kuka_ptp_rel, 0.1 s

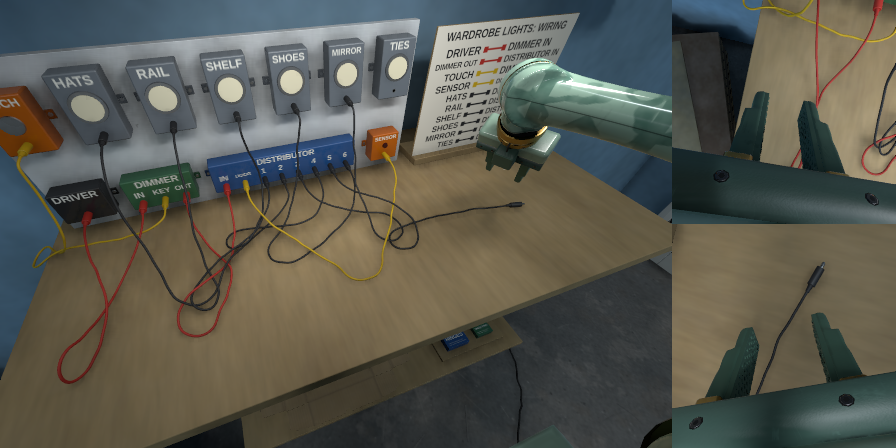R joints 94 74 -87 102 93 -107 124, 508 -513 122, 26 -43 -87, -88 -48 -2, 46. L joints 137 67 -122 122 102 -81 79, 506 319 203, 52 1 -85, 0 -100 -1, 27. Torso joints 311. Base. Head -20 45. Camera 153 -28 469, 66 -24 -71, -34 -94 0

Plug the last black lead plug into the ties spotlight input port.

R: PTP_REL {A1 -1.61, A2 -1.88, A3 -0.66, A4 -5.75, A5 -0.50, A6 0.60, A7 4.04}
